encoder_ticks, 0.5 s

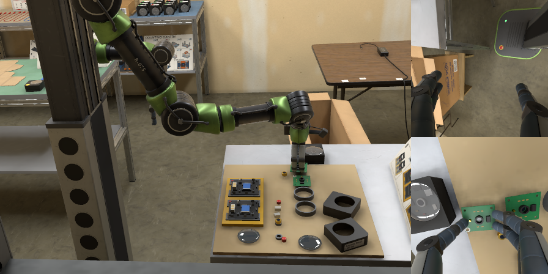R joints -15 21 71 38 -78 108, 582 -16 965, 0 0 -100, -11 -99 0, 41, tips 0 -28 145, 12 30 147, -12 30 146. L joints 0 -57 145 0 -108 0, 137 221 1031, 34 0 -94, -94 0 -34, 126, tips 0 75 145, 12 -74 147, -12 -74 147. Torso joints 811. Base. Camera 489 -1397 1762, -13 88 -45, 99 11 -6
1873,2283,2858,2475,1164,3274,41,0,-28,145,12,30,147,-12,30,146,2051,1402,3693,2048,818,2043,126,0,75,145,12,-74,147,-12,-74,147,811,0,0,2048

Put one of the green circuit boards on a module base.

1874,2282,2867,2475,1157,3278,26,0,-25,145,12,26,146,-12,26,146,2051,1402,3693,2048,818,2043,126,0,75,145,12,-74,147,-12,-74,147,811,0,0,2048
